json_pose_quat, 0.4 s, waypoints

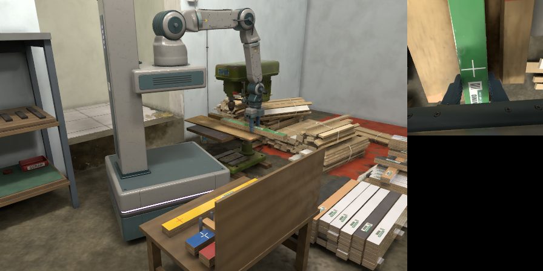R 541 51 325, 1 0 -100, 95 30 1, 40. Base. Camera -356 -1255 831, 39 86 -33, 91 -42 -1
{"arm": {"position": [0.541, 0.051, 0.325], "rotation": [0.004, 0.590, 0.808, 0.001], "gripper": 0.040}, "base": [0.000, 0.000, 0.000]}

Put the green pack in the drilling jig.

{"arm": {"position": [0.544, 0.058, 0.317], "rotation": [0.003, 0.590, 0.807, 0.002], "gripper": 0.029}}
